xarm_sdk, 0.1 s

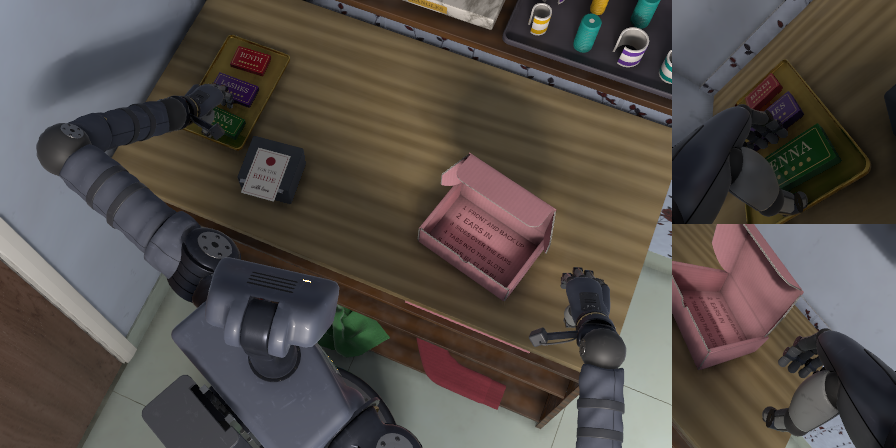R 553 -227 177, 12 12 -98, 71 69 17, 52, tips 15 13 124, 21 80 125, 4 81 125, -12 81 121, -28 83 109. L 356 632 29, 6 3 -100, -93 -35 -7, 70, tips 13 -4 124, 21 -88 125, 4 -89 125, -13 -90 121, -28 -91 108. Base. Camera -53 -334 1749, 23 31 -92, 74 -67 -4
right.set_servo_cartesian([553.0, -227.3, 177.0, 170.0, 0.0, 134.2])
right.set_gripper_position(462)
right.move_thumb(14.8, 13.4, 124.4)
right.move_index(21.3, 80.3, 125.3)
right.move_middle(4.0, 80.6, 125.3)
right.move_ring(-12.5, 80.7, 121.3)
right.move_little(-27.6, 83.1, 109.4)
left.set_servo_cartesian([356.0, 631.8, 28.6, -176.0, 0.1, -69.5])
left.set_gripper_position(617)
left.move_thumb(13.2, -4.1, 123.9)
left.move_index(21.1, -88.5, 125.2)
left.move_middle(4.0, -89.1, 125.3)
left.move_ring(-12.9, -89.7, 121.2)
left.move_little(-27.9, -90.7, 108.4)
base.move(0.0, 0.0, 0.0)

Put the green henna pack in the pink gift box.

right.set_servo_cartesian([554.0, -225.4, 176.7, 170.2, 0.0, 134.2])
right.set_gripper_position(466)
right.move_thumb(14.9, 13.0, 124.4)
right.move_index(21.4, 81.0, 125.2)
right.move_middle(4.0, 80.5, 125.2)
right.move_ring(-12.5, 80.5, 121.3)
right.move_little(-27.6, 83.1, 108.6)
left.set_servo_cartesian([355.6, 633.1, 22.6, -176.1, 0.0, -69.6])
left.set_gripper_position(435)
left.move_thumb(14.9, -16.6, 124.4)
left.move_index(21.1, -76.4, 125.2)
left.move_middle(4.0, -78.0, 125.3)
left.move_ring(-12.9, -77.6, 121.2)
left.move_little(-27.9, -77.2, 109.4)
